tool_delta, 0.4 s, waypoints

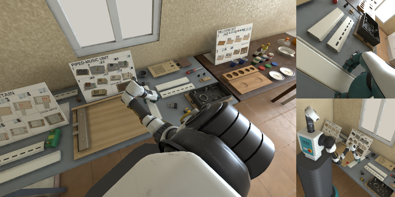R 17 696 478, 0 100 0, 95 0 32, 54, tips 15 12 124, 24 81 125, 7 82 125, -10 42 57, -22 42 51. Base. Head -42 54. Camera 1542, 0 81 58, 100 0 0

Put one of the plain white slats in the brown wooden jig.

R488513498499500500485t501516498i500491499m500492499r499501499l500500500
